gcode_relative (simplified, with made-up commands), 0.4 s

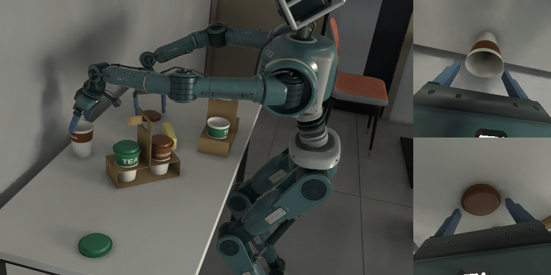R 565 -120 27, -18 27 -95, -85 -53 1, 100. L 707 234 121, 37 -5 -93, 9 100 -1, 95. Base. Camera 75 1613 900, 13 -87 -48, -98 -19 9

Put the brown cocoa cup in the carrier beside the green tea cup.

T1 G91 G1 X0.0 Y-0.1 Z-6.6 A0.1 B0.1 C-0.1 S94.2
T2 G91 G1 X-0.6 Y-0.2 Z-20.7 A0.0 B0.0 C0.0 S88.6
